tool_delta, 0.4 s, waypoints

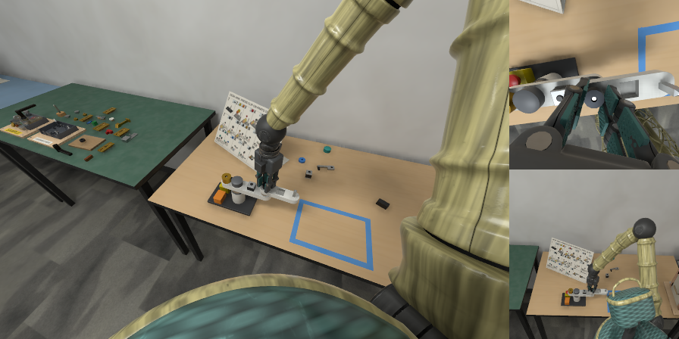R 43 527 457, -1 100 0, 69 1 -73, 26. Base. Head -16 45. Camera 696, 0 71 71, 100 0 0

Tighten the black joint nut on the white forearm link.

R500500502500501606492 B500500500 E501500
